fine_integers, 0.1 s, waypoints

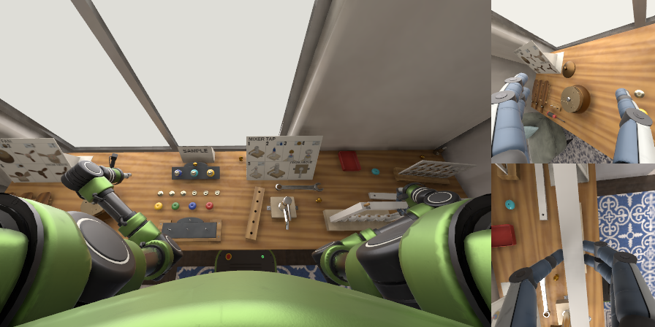R 343 -631 334, -2 -31 -95, -100 0 3, 22, tips 0 -19 144, 12 20 146, -12 20 146. L 482 589 356, 46 63 -63, 7 -73 -68, 126, tips 0 75 145, 12 -74 147, -12 -74 147. Base. Head 0 60. Camera 154 0 1041, 47 0 -88, 0 -100 0
34264,-63107,33358,20499,-20372,2943,2161,0,-1910,14433,1152,1958,14600,-1152,1963,14560,48193,58909,35637,-23233,1401,-5949,12610,0,7517,14544,1151,-7408,14653,-1151,-7408,14653,0,0,0,20,10477

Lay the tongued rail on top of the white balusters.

34299,-63125,26965,20501,-20377,2943,723,0,431,13409,1152,-228,13691,-1151,-289,13594,48187,58881,35653,-23261,1372,-5969,12610,0,7519,14542,1151,-7410,14652,-1152,-7410,14652,-8,33,0,54,10476
